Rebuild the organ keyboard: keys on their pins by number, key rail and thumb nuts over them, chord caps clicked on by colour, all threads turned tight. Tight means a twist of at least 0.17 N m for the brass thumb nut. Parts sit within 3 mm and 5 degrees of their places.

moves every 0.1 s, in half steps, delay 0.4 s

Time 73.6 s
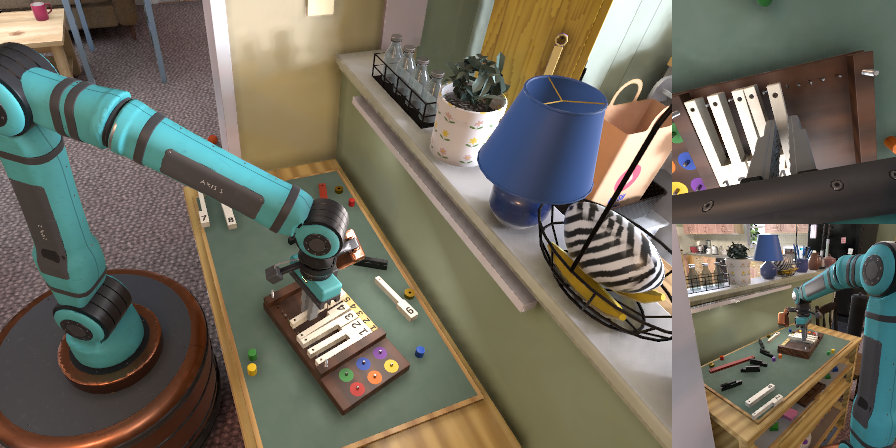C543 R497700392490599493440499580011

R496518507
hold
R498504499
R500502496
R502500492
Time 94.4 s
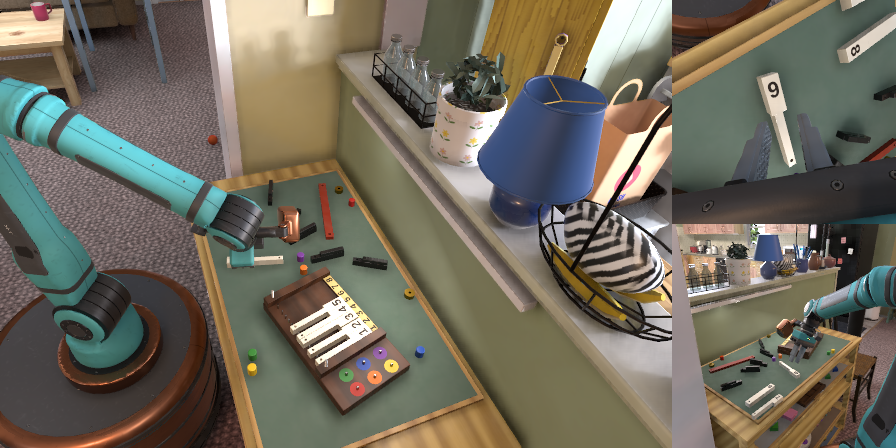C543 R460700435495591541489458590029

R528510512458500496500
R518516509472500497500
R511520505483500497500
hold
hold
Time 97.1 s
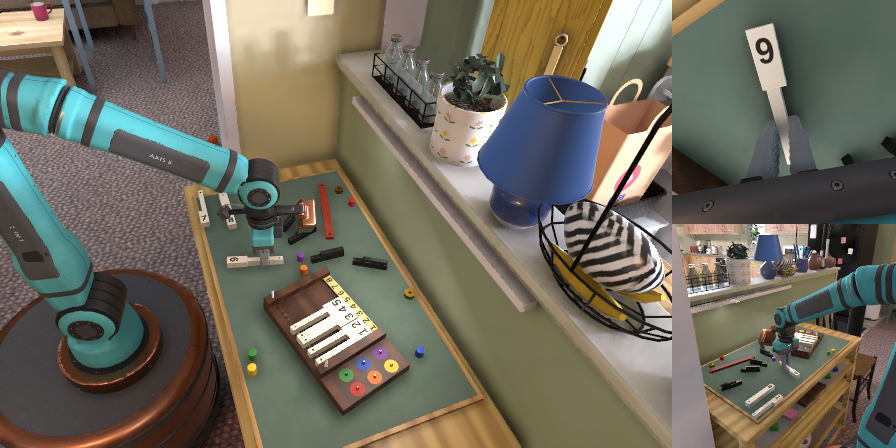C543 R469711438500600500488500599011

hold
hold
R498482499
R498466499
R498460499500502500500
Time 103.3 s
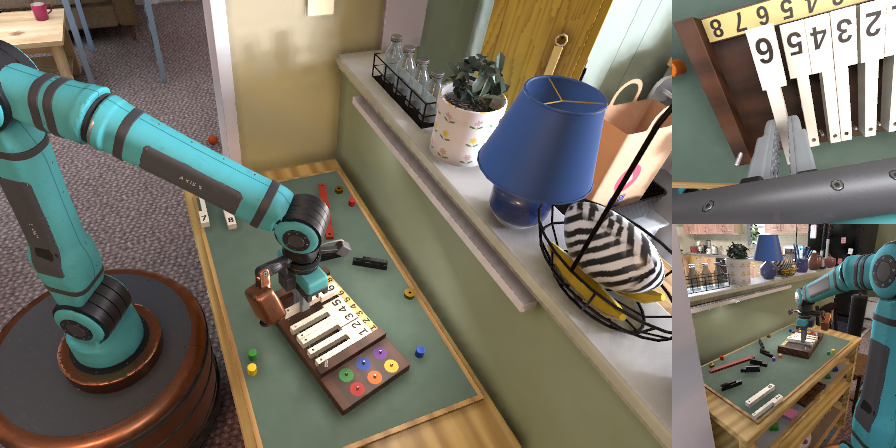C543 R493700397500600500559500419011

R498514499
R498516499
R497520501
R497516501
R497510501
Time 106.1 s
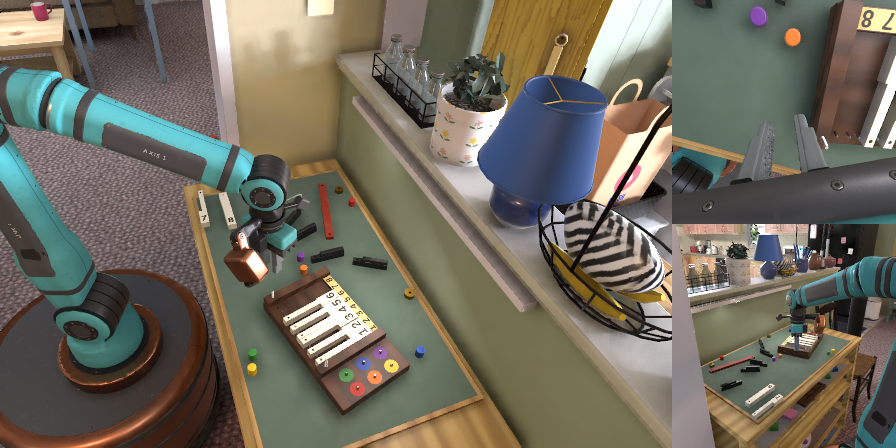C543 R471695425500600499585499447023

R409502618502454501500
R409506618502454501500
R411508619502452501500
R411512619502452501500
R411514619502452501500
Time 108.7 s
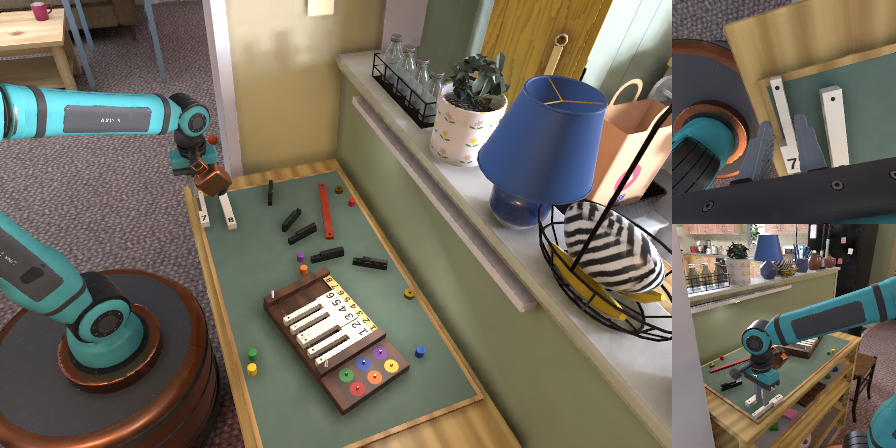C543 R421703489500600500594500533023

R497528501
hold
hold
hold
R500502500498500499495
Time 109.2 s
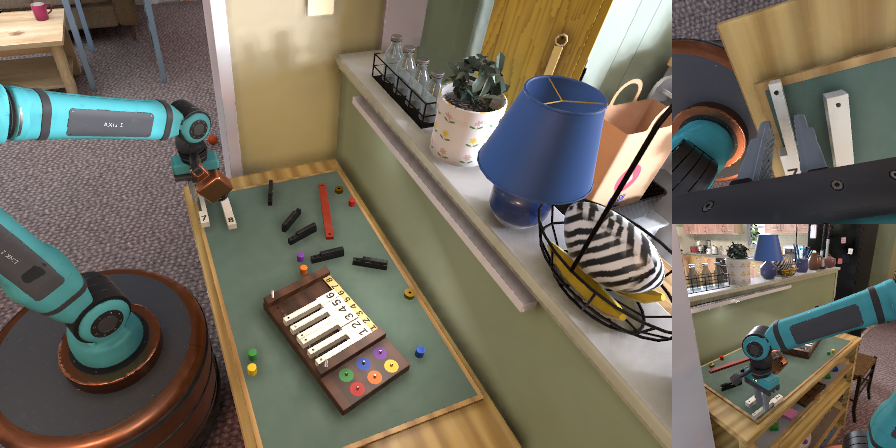C543 R421709489500600500594500533023

hold
R499502502500500500495
hold
R497502501500500500496
hold
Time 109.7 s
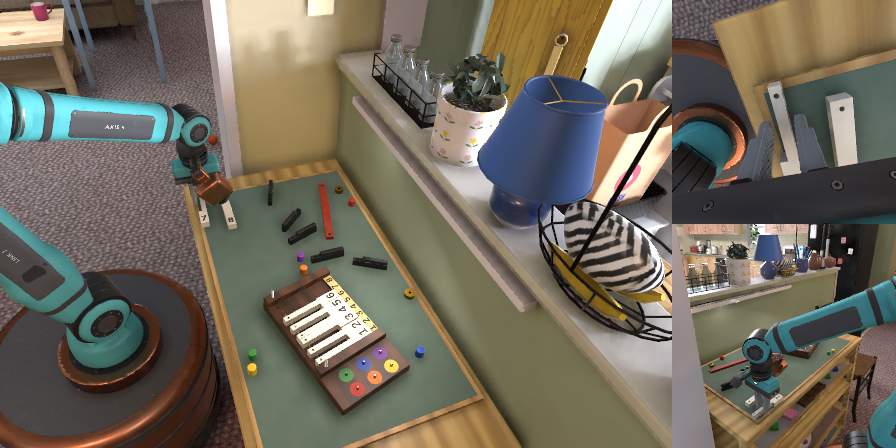C543 R421710489500600500594500533018

hold
hold
R499502502500500500497
R499498502
R499482502
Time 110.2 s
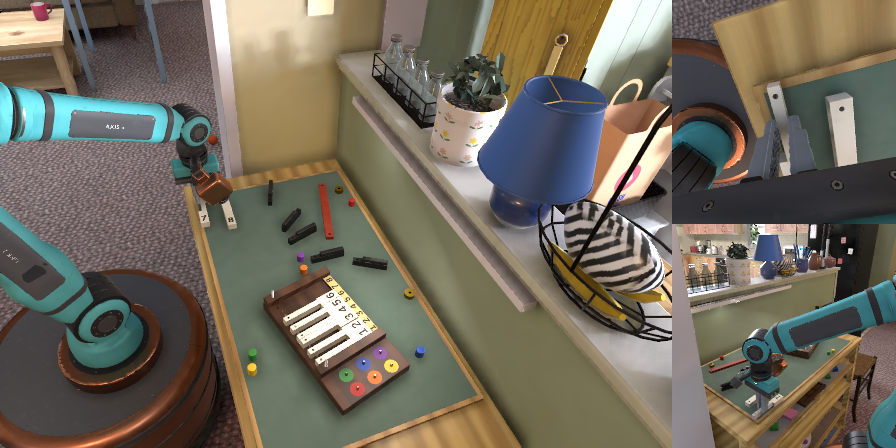C543 R421710489500600500594500533011

R500466500
R501460498
R504464493500496500500
R512466480500488500500
R526462465500476500500
R541462445500466500500
R552466431498456499500
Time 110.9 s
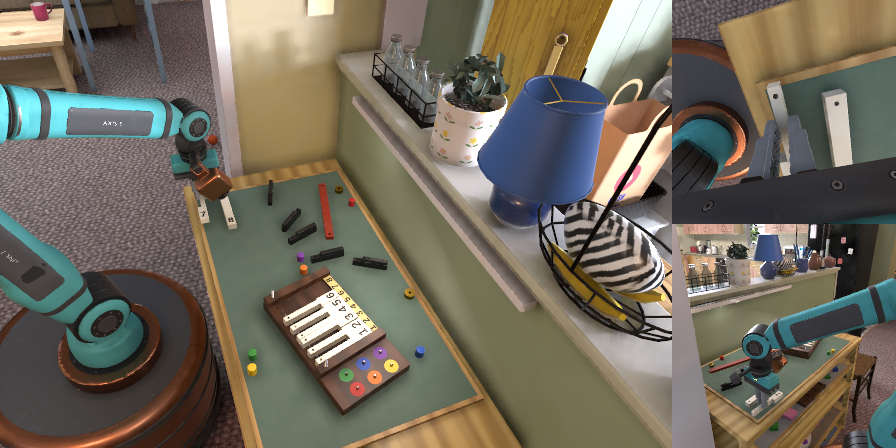C543 R422704488500600500594500533011

R560472422498452499500
R562474418499450497500
R562478418498450499500
R562482418498450499500
R562484418498450499500
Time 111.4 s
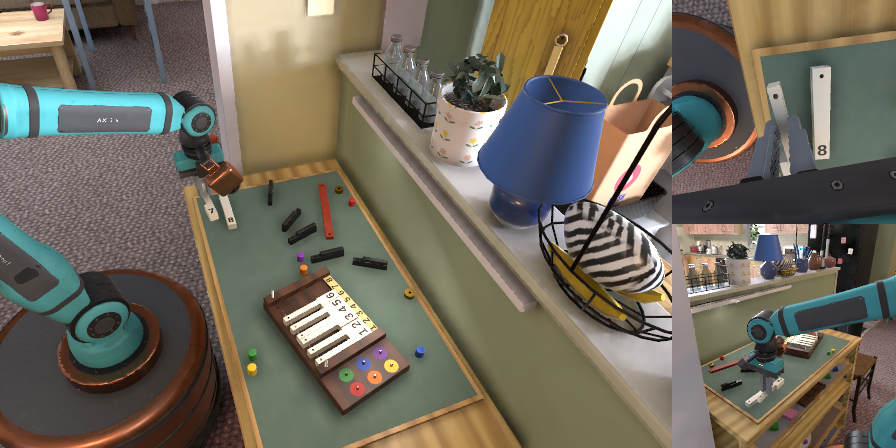C543 R429697479499600500585500552011

R563486419498450499500
R562488418498450499500
R562490418498450499500
R562492418499450497500
R563492419499448497500
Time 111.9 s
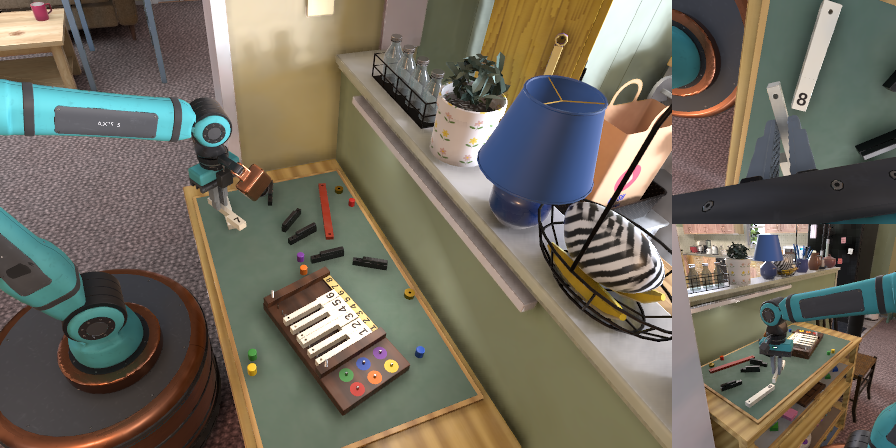C543 R442692462499600500561500579011

R563496419498448499500
R563496419498448499500
R562500418498450499500
R562500418498450499500
R562502418498450499500
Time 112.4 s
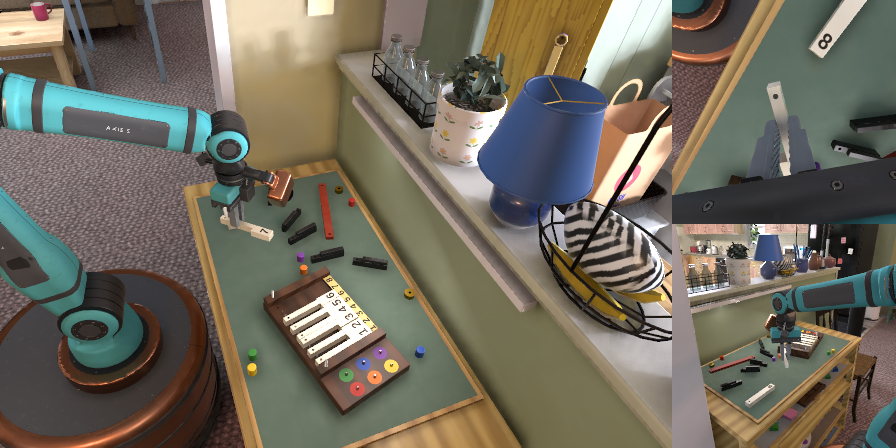C543 R456690445500600501528499596011

R562504418498450499500
R562506418498450499500
R562508418498450499500
R562512418500450500500
R561514420500450500500
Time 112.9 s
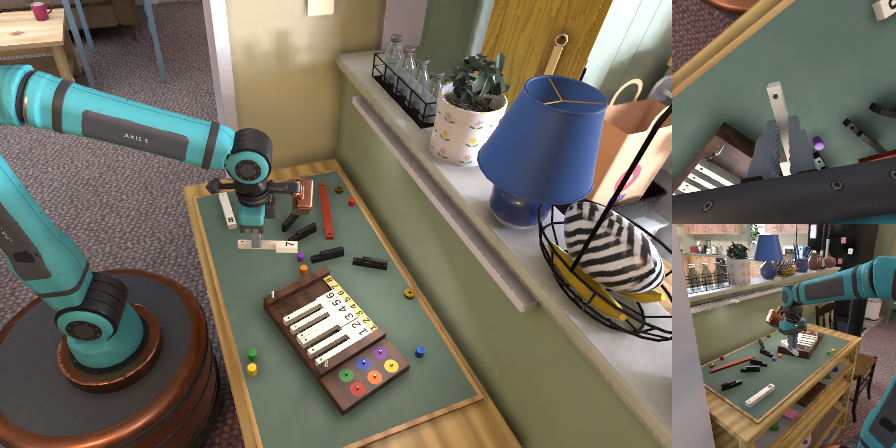C543 R469689428500600500492500600011

R555520426500454500500
R550524434498458499500
R535530451498470499500
R523534470498482499500
R508532486498492499500
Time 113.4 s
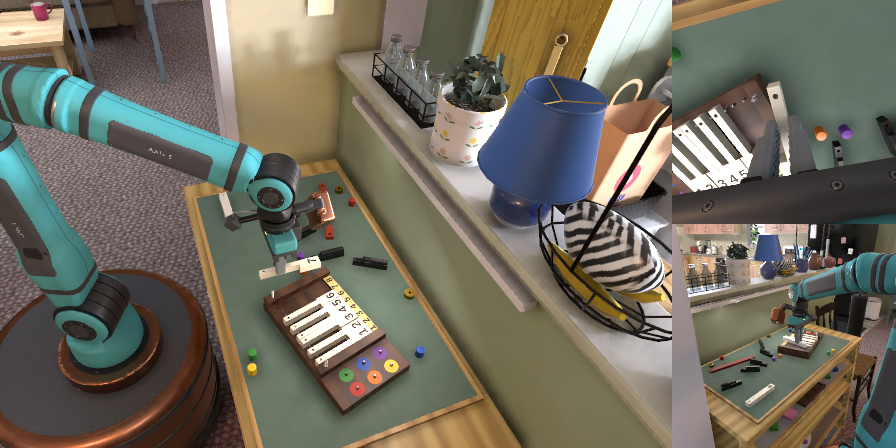C543 R483691411500600501457499590011

R502524497
R498514499
hold
hold
hold
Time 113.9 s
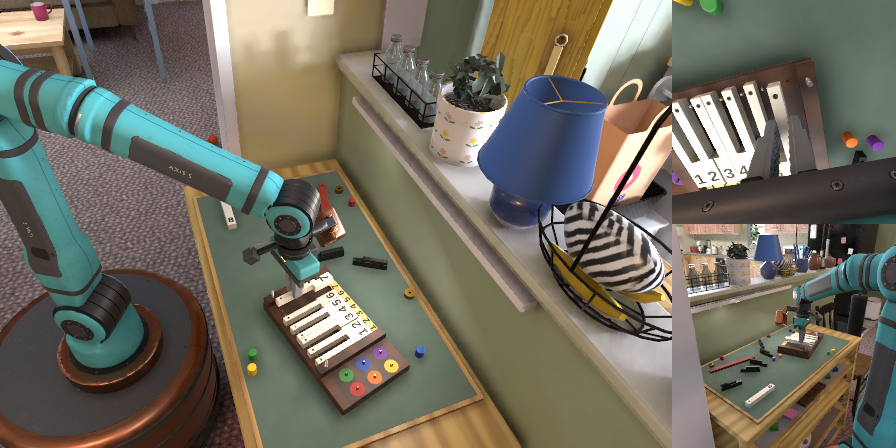C543 R489697403500600500441500581011

hold
hold
hold
R498498499
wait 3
R499502502
hold
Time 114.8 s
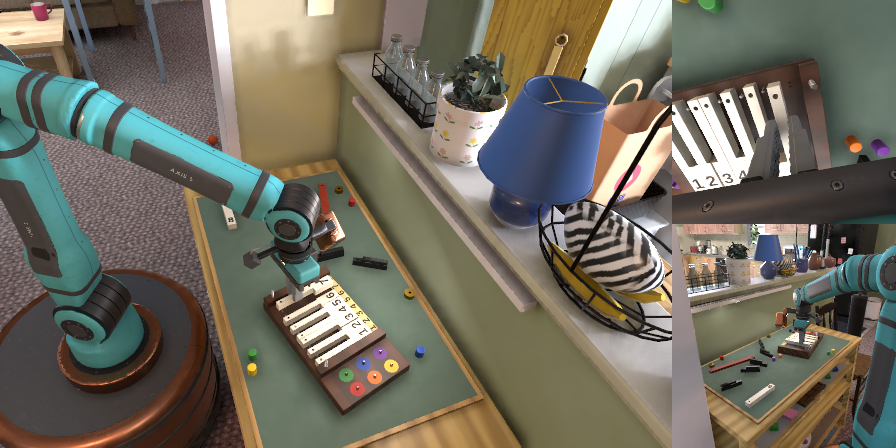C543 R489698402500600500441500581011

R499506502
R498512499
R499516497
R500514496
R500510496
R499508497
R498512499
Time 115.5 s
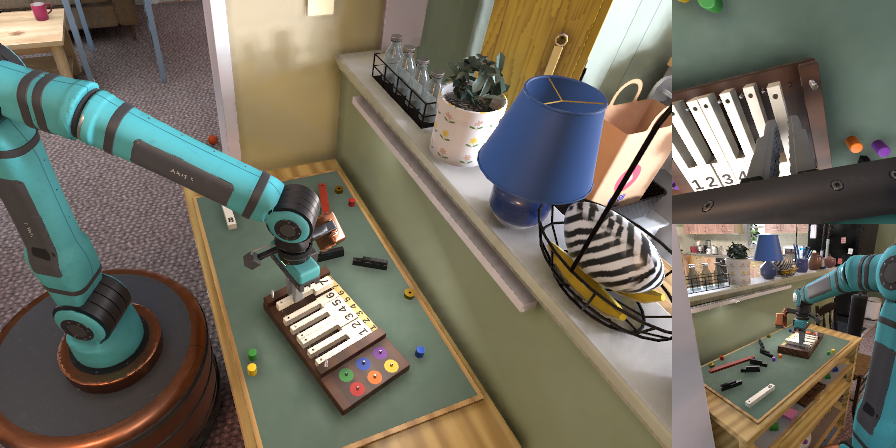C543 R489700402500600500441500581011

R500516500
R500518500
R497518501
R497512501
hold
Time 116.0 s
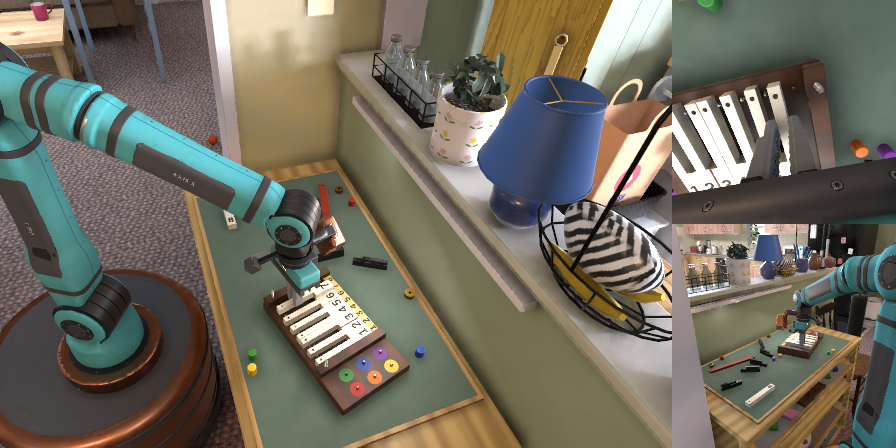C543 R489702402500600500441500581011

hold
hold
R498502499500500500506
hold
hold
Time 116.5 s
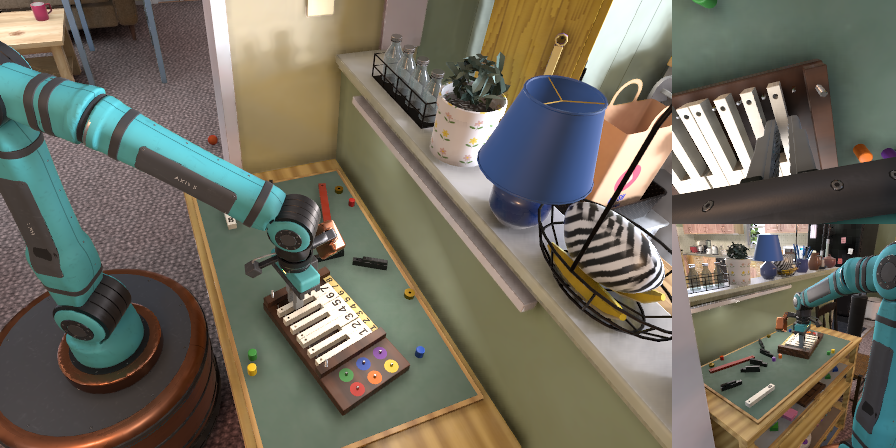C543 R489704402500600500441500581011

hold
R499488502
R499478502
R496474507500502500500
R490478513500508500500
R481482528500518500500
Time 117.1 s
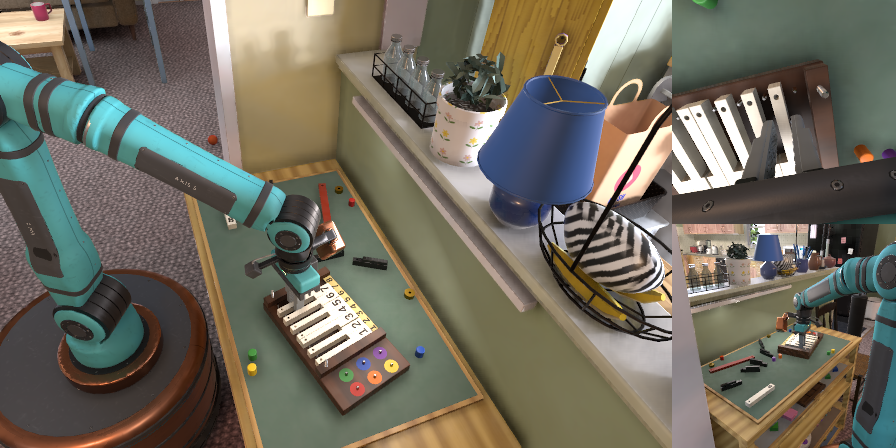C543 R489704402500600500442500581017

R473480544500528500500
R461478563500538500500
R454480575500544500500
R451482580500548500500
R450486582500550500516
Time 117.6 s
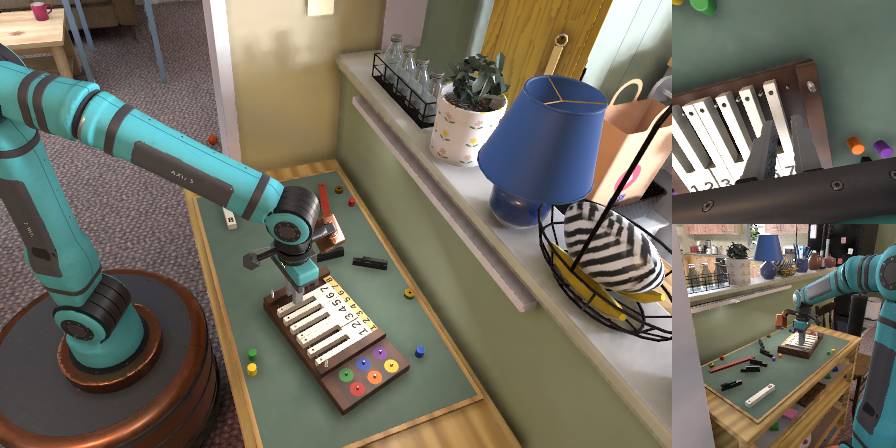C543 R488699404500600500446500584017

R450490582502550501500
R450492582503550499500
R450492582501550498500
R449494584501550498500
R451496585500550500500
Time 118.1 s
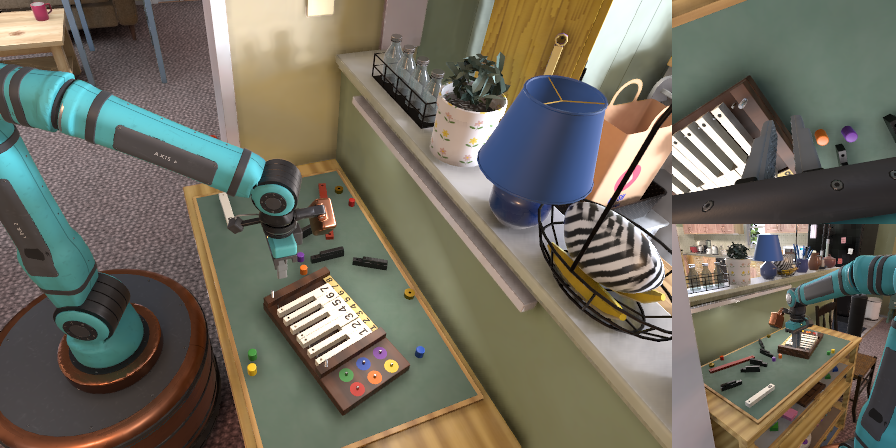C543 R478695420500600499476501597032

R449498584502550501500
R450500582502550501500
R450500582502550501500
R450502582500550500500
R450504582500550500500
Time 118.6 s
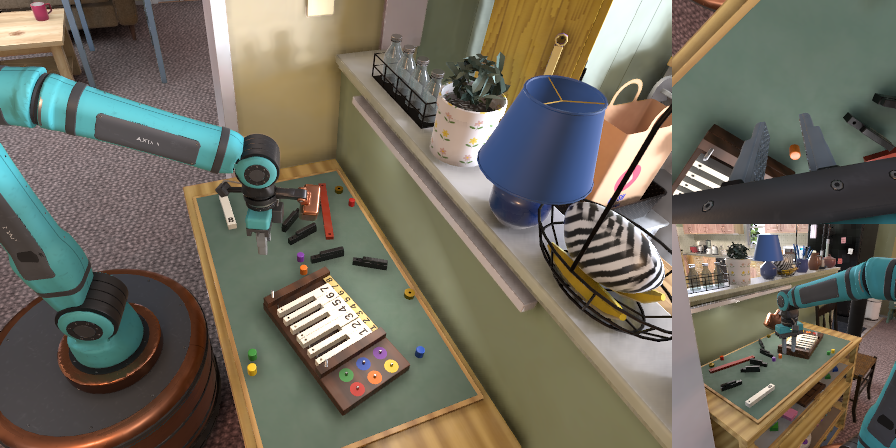C543 R468694437500600499513501599033

R450506582500550500500
R450508582503550499500
R451510585503550499500
R449512584503550499500
R449514584502550501500
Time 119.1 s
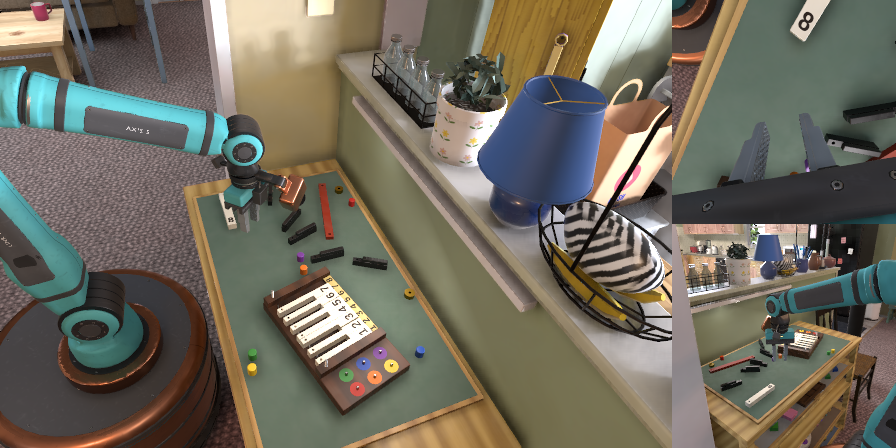C543 R457694454500600499547501588033

R450516582502550501500
R452518583502550501500
R454522580500548500500
R459528571500542500500
R466530556502534501500
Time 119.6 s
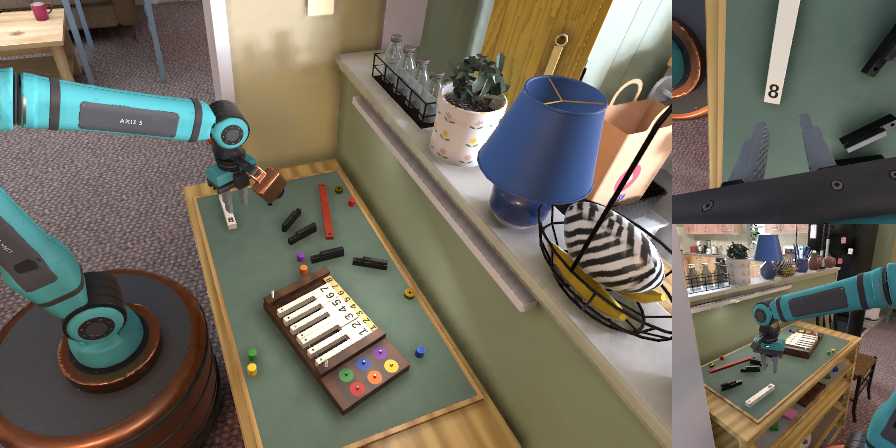C543 R447696471500600500576500565033

R477528538502522501500
R488522520502512501500
R495514509
R498508503
hold
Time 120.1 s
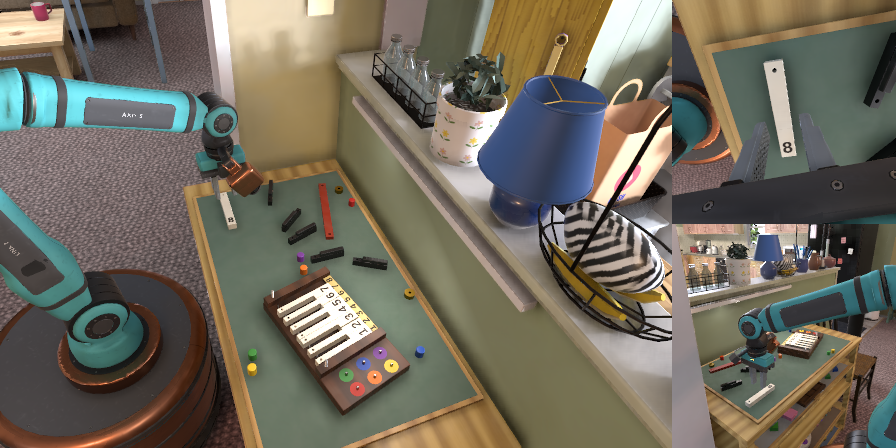C543 R438701486500600500592500539033

hold
hold
R498508499
R498518499
R497530501500502500500
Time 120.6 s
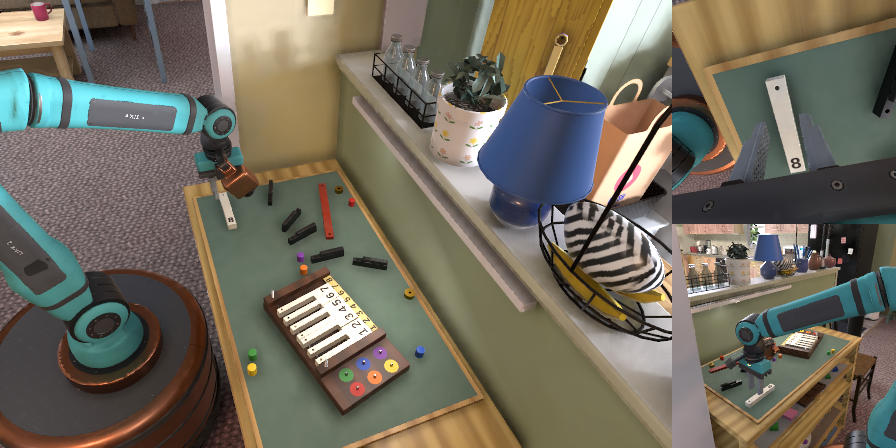C543 R437703487500600500593500536033

R497536501
R497534501
R498526499
hold
hold
hold
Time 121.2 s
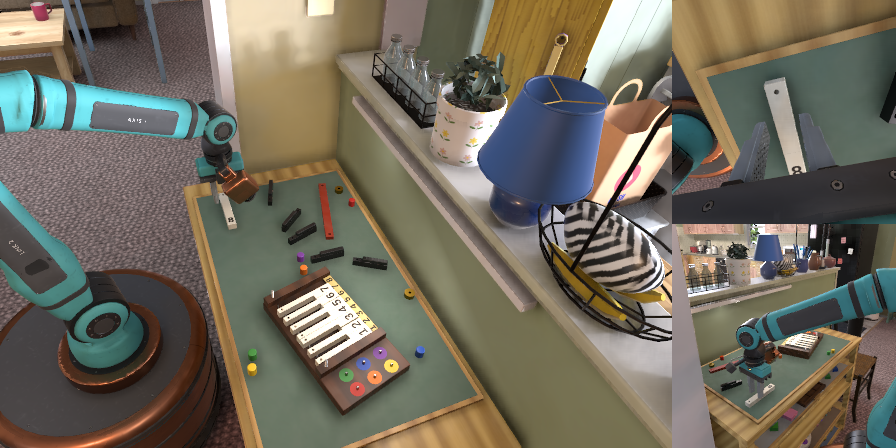C543 R437708487500600500594500535033

R497502501500500500495
hold
R499502502500500500495
hold
R499502502500500500495
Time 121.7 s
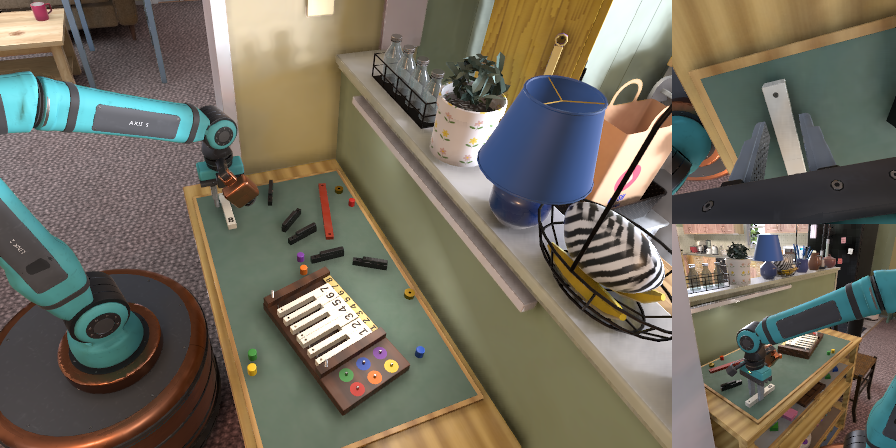C543 R437710487500600500594500535028

hold
R497502501500500500495
hold
R498502499500500500495
R498502499500500500504
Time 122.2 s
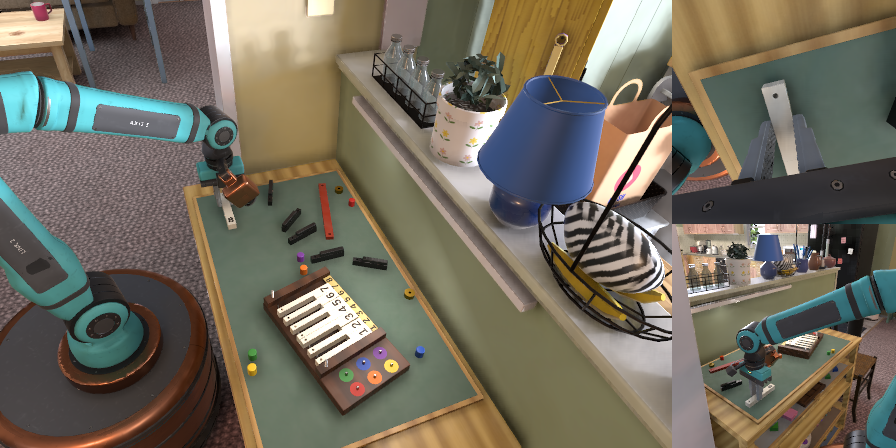C543 R437710487500600500594500535020

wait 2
R499482502
R499464502
R499458502
R500464500500498500500
R504468490500494500500
R511462481500488500500
R519456465500478500500
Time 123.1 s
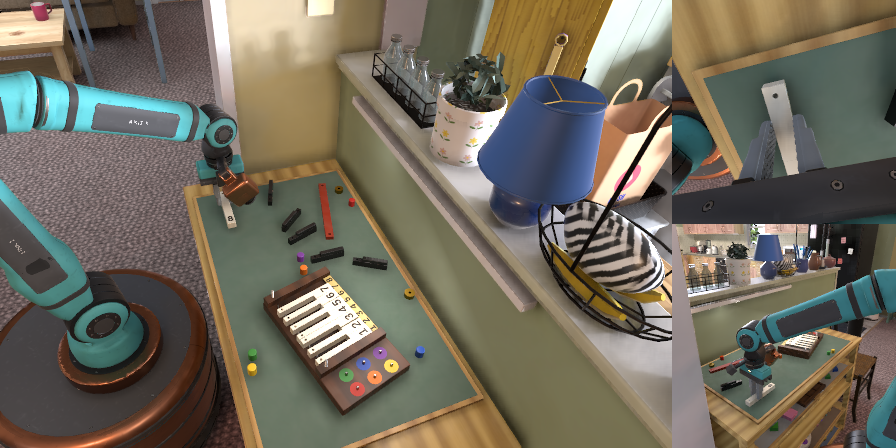C543 R437706487500600500594500535020

R528456449498466499500
R537462436498458499500
R542466427498452499500
R544472424498452499500
R545476422498450499500
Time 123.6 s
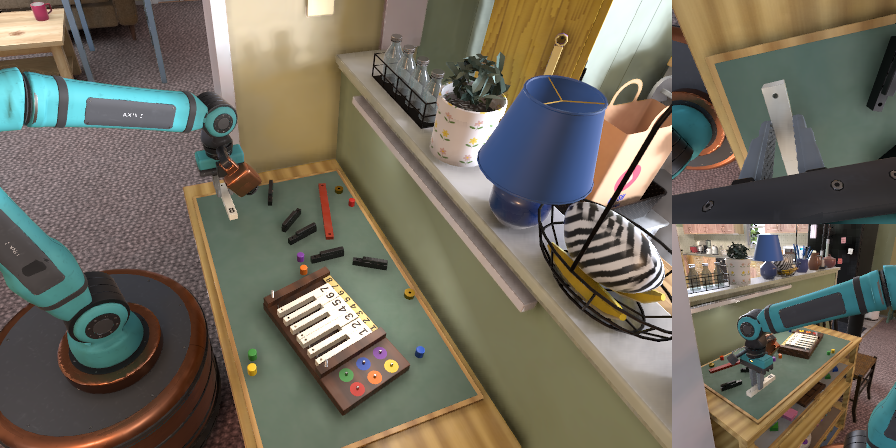C543 R439698484499600501591500542020

R545480422498450499500
R545482422500450500500
R545484422500450500500
R545486422498450499500
R545488422498450499500
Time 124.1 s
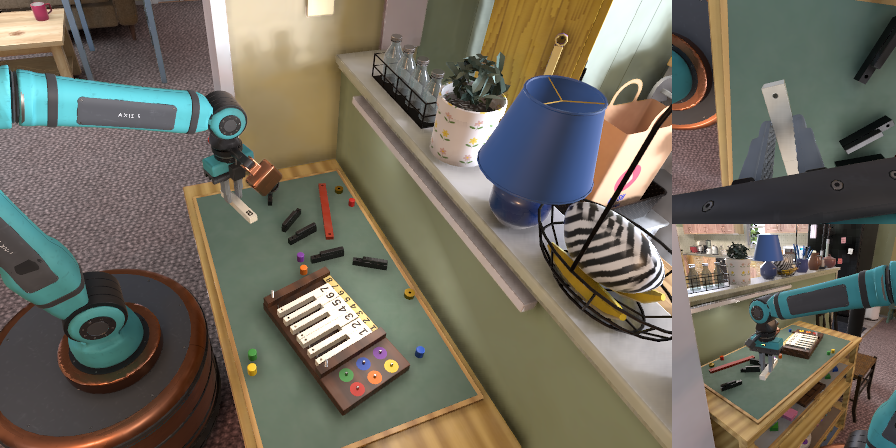C543 R449691468500600500571500571020

R545490422498450499500
R545494422498450499500
R545496422498450499500
R545498422498450499500
R545498422500450500500
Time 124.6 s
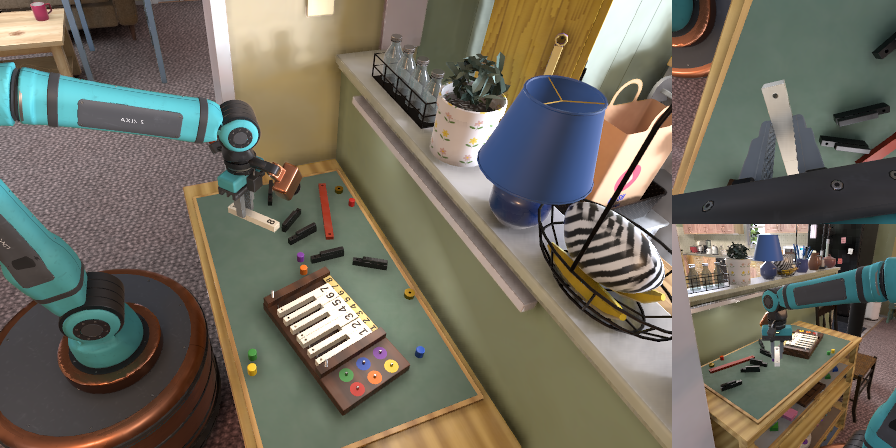C543 R459687452499600500541500591020

R543502421500450500500
R545504422500450500500
R545506422498450499500
R544506424498450499500
R544512424498450499500
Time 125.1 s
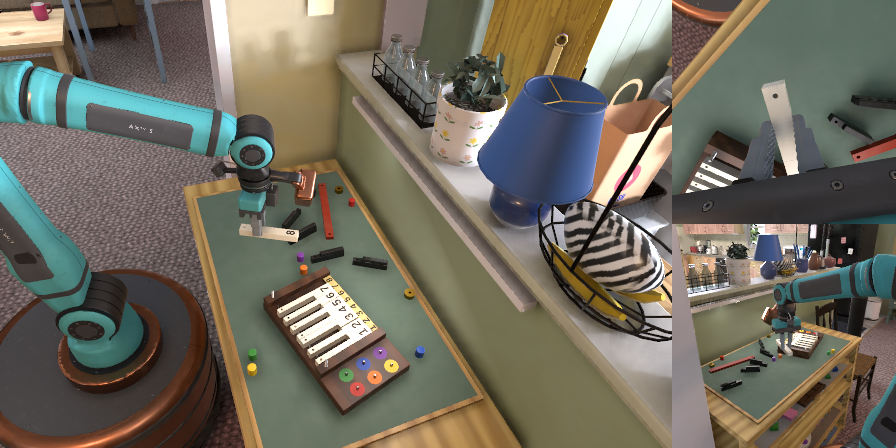C543 R469686436499600500505500600020

R544514424498450499500
R544520424500450500500
R539522428500454500500
R534528441500462500500
R524532456498472499500
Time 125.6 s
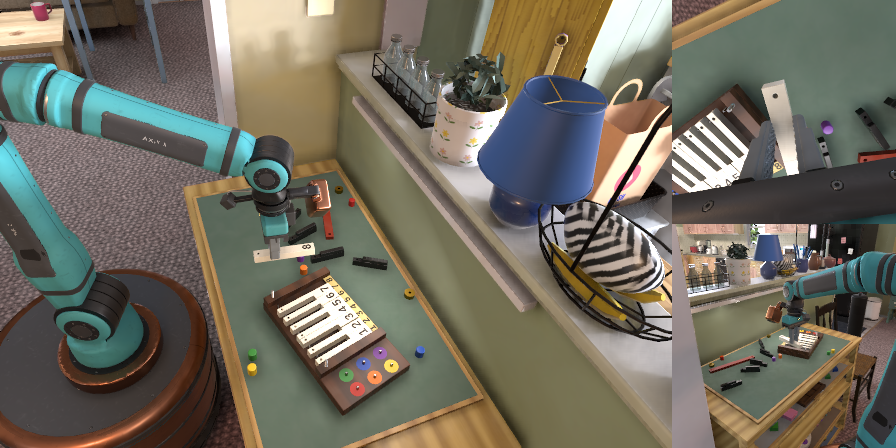C543 R479688420500600500469500595020

R513538475498482499500
R505538489
R500530496
R500522500
hold
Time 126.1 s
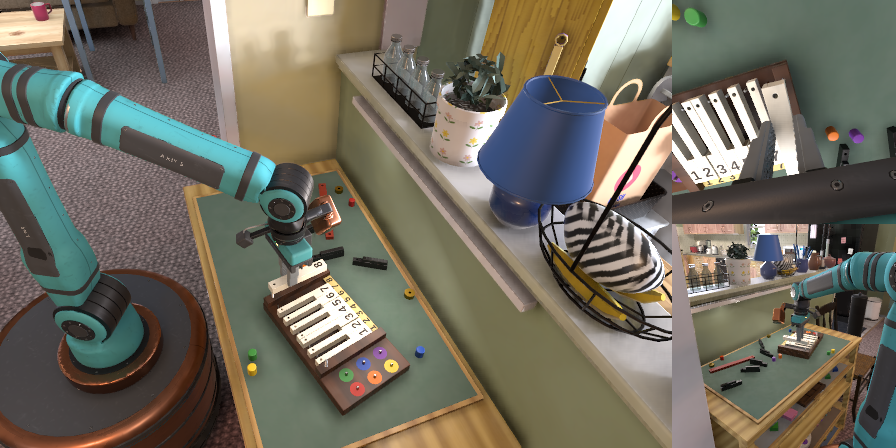C543 R486693407499600500443500582020

R499508502
hold
R497502501
hold
hold
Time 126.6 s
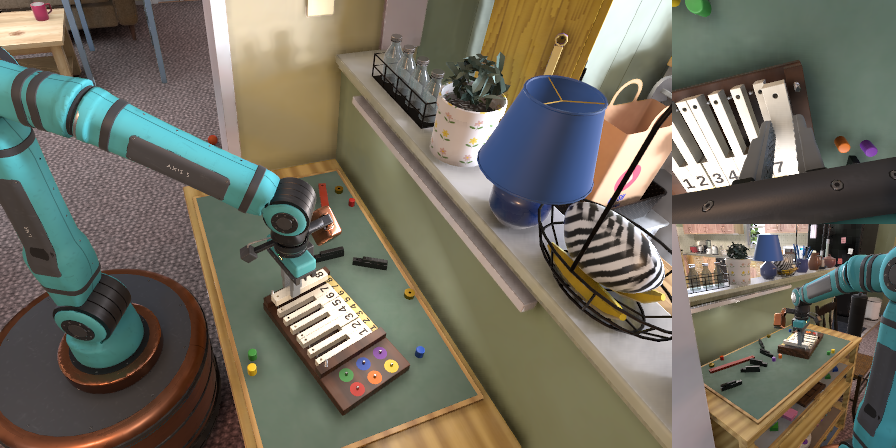C543 R487698406500600500441500581020

R498504499
R498508499
R498512499
R498512499
R498514499
R498514499
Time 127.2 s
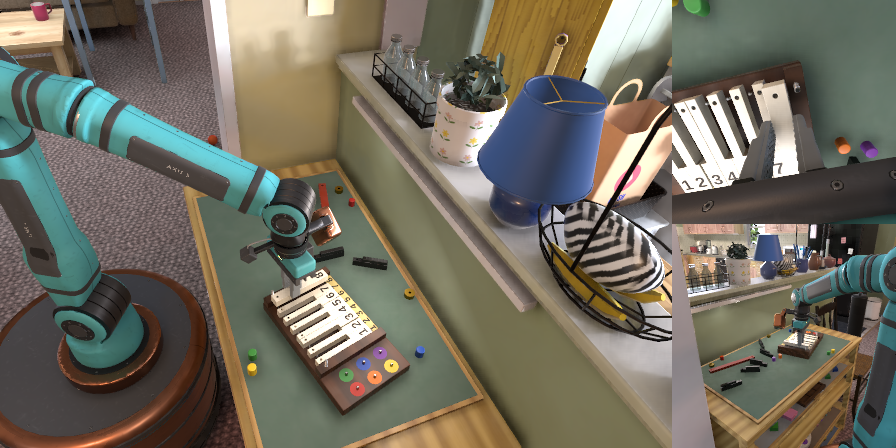C543 R487699406500600500441500581020

R500516500
R499516502
R497514501
hold
hold
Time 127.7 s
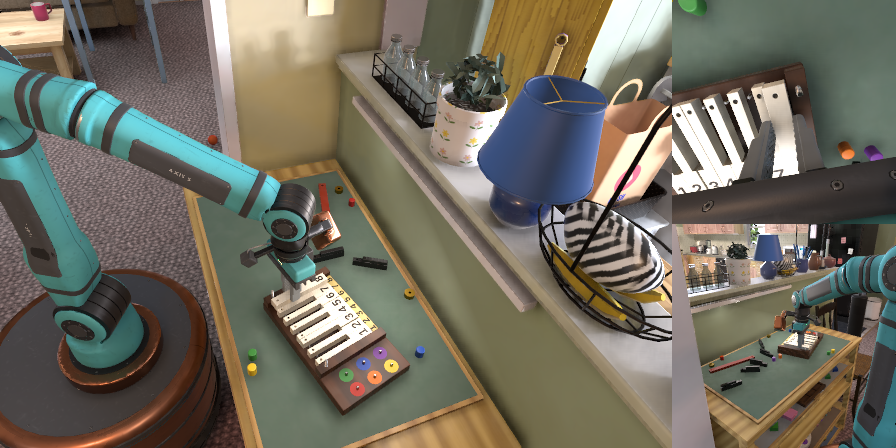C543 R487701405500600500441500581020

hold
R497500501500500500510
R498500499500500500506
hold
R500502500
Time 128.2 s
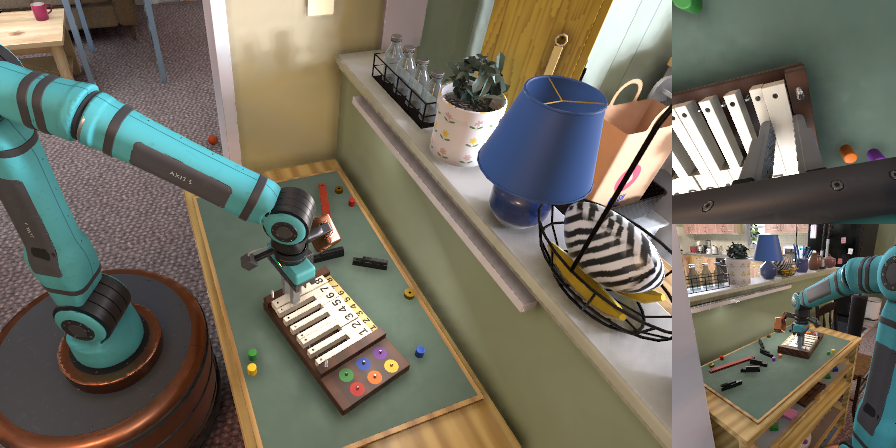C543 R487703406500600500441500581020

R499502502
hold
hold
R497490501
R499478502
R504476512500502500500
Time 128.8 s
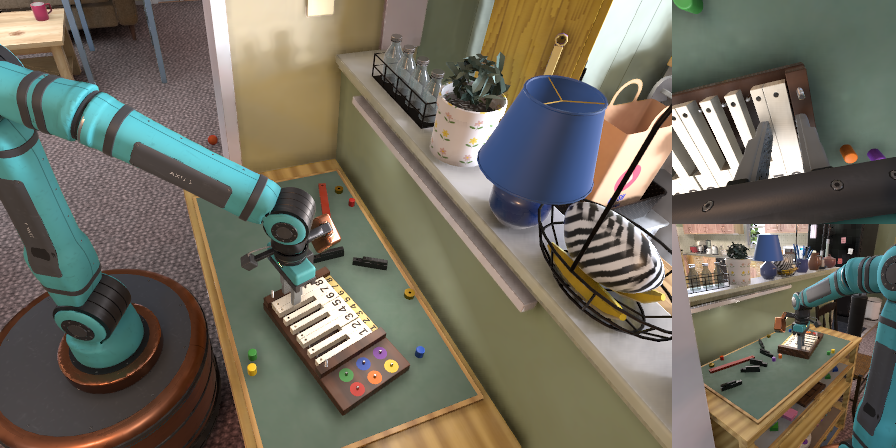C543 R487703405500600500441500581026

R511480523500506500495
R524486550500510500500
R535484573500516500500
R549486600500520500500
R558488615500524500500
R562500622501526498500
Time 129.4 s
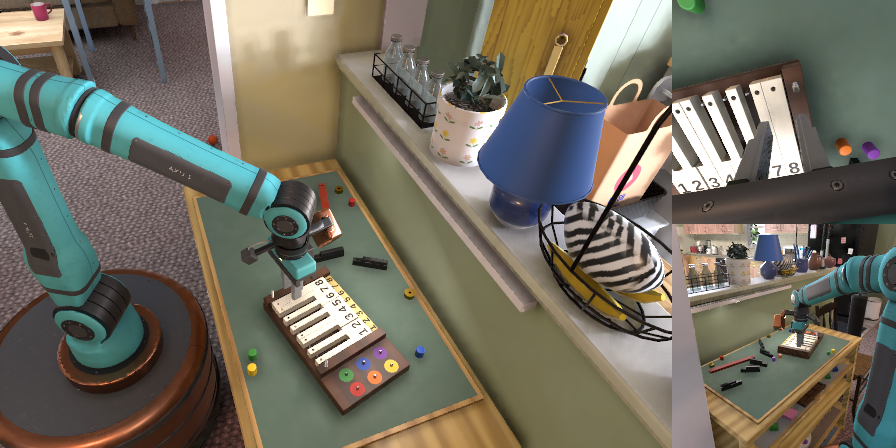C543 R488699408500600500443500582021

R560510621501526498500
R550520603501522498500
R540526581503516499500
R525526551503510499500
R513522529
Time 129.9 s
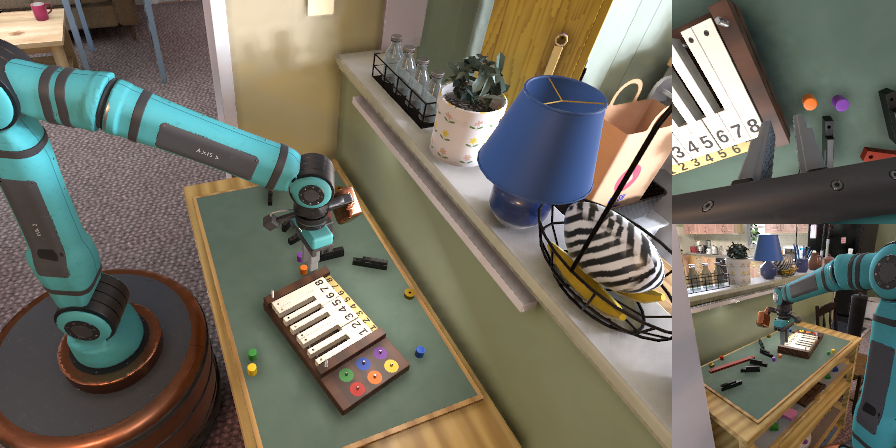C543 R499697429500600499456501590021

R504514512
hold
hold
hold
R498508499
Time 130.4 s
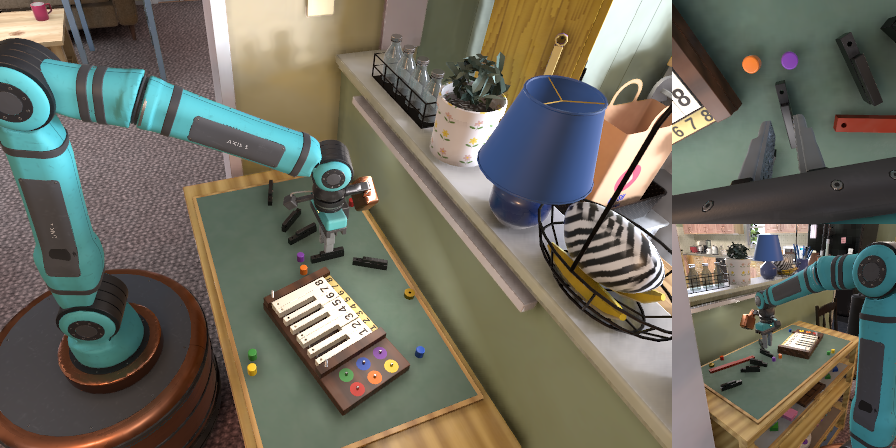C543 R505701443500600500465500594021

R498516499
R500526500
R500532500
R497528501
R497522501
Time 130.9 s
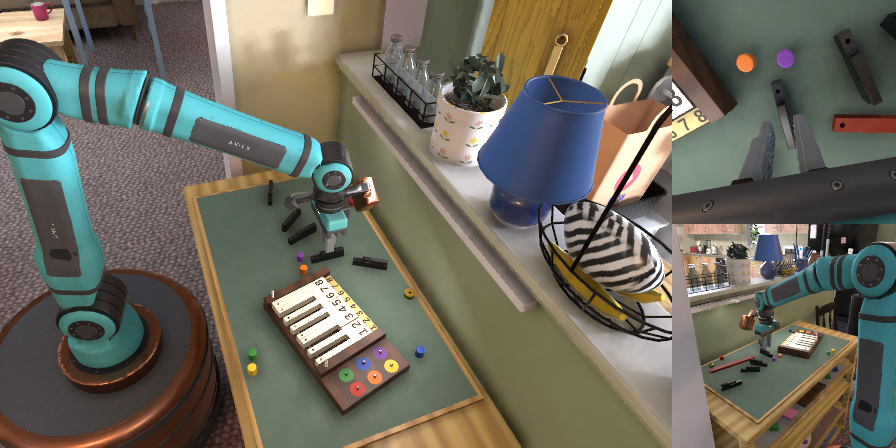C543 R506703443500600500465500594021

R497512501
hold
R498502499
R498500499500500500495
hold
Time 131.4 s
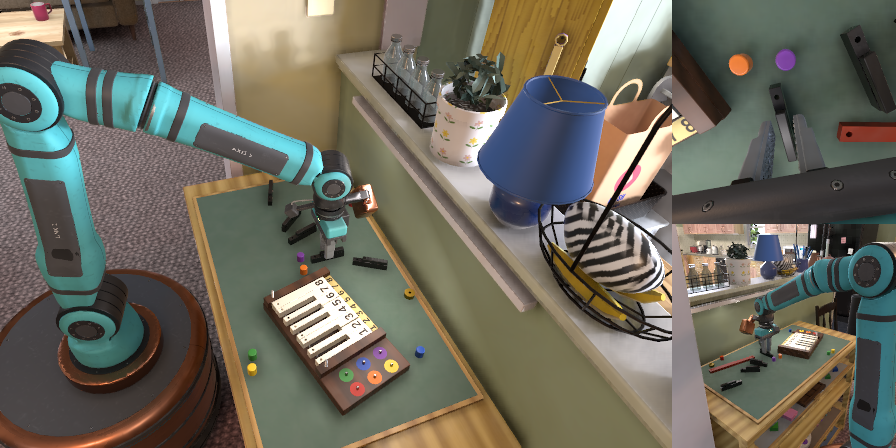C543 R506708443500600500465500594021

R498500499500500500495
R498500499500500500495
R498500499500500500495
R498502499500500500497
hold
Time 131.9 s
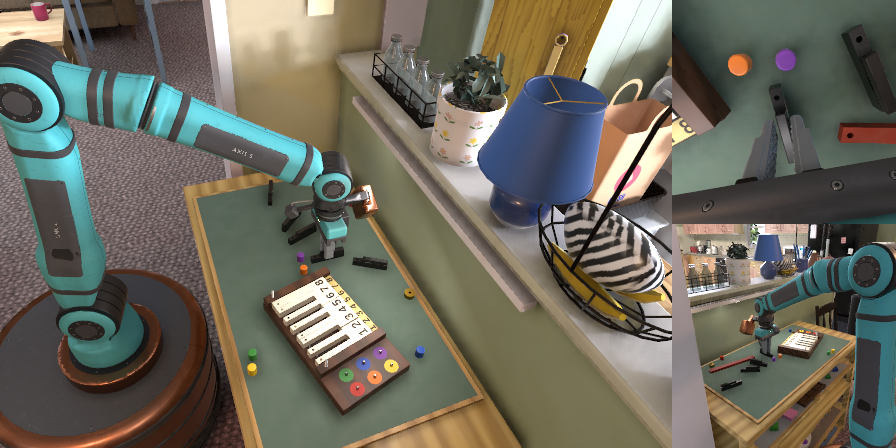C543 R506708443500600500465500594014

R497502501500500500497
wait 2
R498482499
R498464499
R497456493500498500500
R493464484500496500500
R483468462500492500500
